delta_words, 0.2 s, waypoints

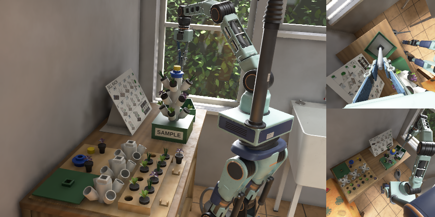R 130 436 1911, 0 100 -1, 86 0 -51, 20. Base. Camera 790, 2 36 93, 100 -5 0

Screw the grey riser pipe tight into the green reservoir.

R right 1 away 1 cw 10 close 10
